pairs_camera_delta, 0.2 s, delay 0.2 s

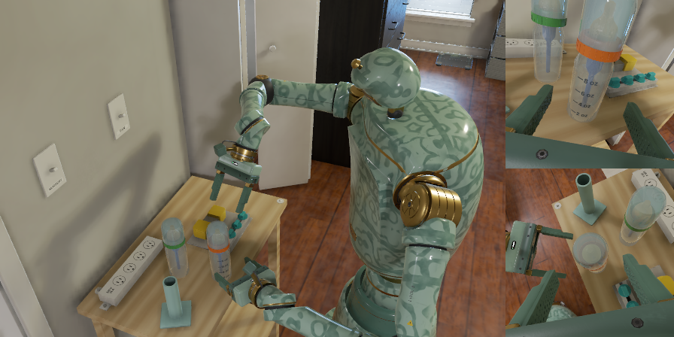R -68 88 1276, -32 94 13, -81 -35 48, 76. L -51 269 1293, -55 -25 80, 82 -35 45, 84. Base. Camera 1066, -3 -81 -59

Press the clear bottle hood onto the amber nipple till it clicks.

R: position x=+11 y=-1 z=+16 rotation rx=+0.1 ry=+0.1 rz=-0.2 | L: position x=+0 y=+0 z=+0 rotation rx=+0.1 ry=+0.1 rz=+0.0 | base forward=+0 left=+0 turn_left=+0.0
